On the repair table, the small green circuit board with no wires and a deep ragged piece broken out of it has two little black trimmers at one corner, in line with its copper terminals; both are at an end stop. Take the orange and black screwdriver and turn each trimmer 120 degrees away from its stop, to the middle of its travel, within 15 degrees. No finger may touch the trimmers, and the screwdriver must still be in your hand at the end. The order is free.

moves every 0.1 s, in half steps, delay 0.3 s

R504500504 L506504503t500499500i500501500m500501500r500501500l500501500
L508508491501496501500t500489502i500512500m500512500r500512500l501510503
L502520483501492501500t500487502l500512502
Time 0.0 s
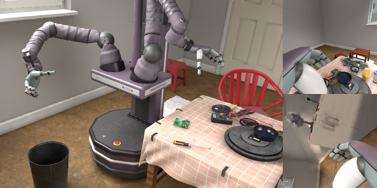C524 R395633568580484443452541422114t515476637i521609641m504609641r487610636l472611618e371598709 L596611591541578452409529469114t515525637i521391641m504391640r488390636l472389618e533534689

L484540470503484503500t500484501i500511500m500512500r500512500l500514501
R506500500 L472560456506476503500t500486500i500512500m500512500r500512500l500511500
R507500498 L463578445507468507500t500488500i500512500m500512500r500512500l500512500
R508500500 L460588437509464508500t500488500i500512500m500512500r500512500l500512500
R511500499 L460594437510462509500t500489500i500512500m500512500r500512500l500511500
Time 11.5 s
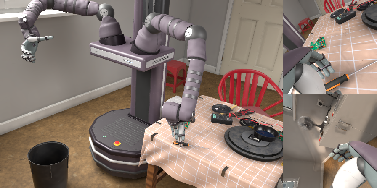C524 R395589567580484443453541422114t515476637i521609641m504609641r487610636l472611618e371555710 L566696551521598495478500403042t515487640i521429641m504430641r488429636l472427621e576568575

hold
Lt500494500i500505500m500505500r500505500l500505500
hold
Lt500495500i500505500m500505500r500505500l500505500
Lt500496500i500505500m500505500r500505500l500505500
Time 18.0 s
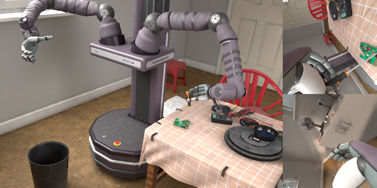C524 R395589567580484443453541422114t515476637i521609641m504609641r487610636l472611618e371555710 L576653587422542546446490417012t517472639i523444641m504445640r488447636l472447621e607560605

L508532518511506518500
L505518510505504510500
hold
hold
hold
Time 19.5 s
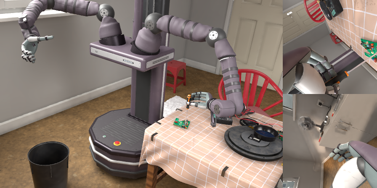C524 R395589567580484443453541422114t515476637i521609641m504609641r487610636l472611618e371555710 L578660592420522555442490420012t517472639i523444641m504445640r488447636l472447621e606575602

hold
L501510499
hold
hold
L500506497500508500500
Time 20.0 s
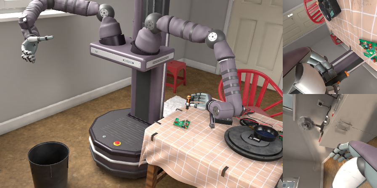C524 R395589567580484443453541422114t515476637i521609641m504609641r487610636l472611618e371555710 L577661592421521557440489421012t517472639i523444641m504445640r488447636l472447621e605577601

L497506497500518500500
L496506496500524500500
L496506499500524500500
L499506499500516500500
hold
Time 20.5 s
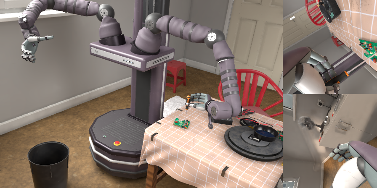C524 R395589567580484443453541422114t515476637i521609641m504609641r487610636l472611618e371555710 L577661592425521563434489425012t517472639i523444641m504445640r488447636l472447621e604576599

hold
hold
L506506503500492500500
L509506505500484500500
L513506506500476500500
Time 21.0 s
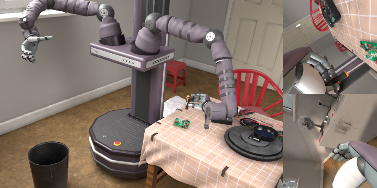C524 R395589567580484443453541422114t515476637i521609641m504609641r487610636l472611618e371555710 L577661592430521568429489430012t517472639i523444641m504445640r487447636l472447621e602576597

L512506505500476500500
L509506502500482500500
hold
L503504500
L503504500
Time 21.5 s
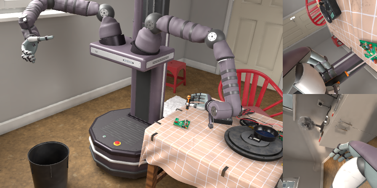C524 R395589567580484443453541422114t515476637i521609641m504609641r487610636l472611618e371555710 L578662593421522558439489421012t517472639i523444641m504445640r488447636l472447621e605576601

hold
hold
hold
L504506498
L503510497
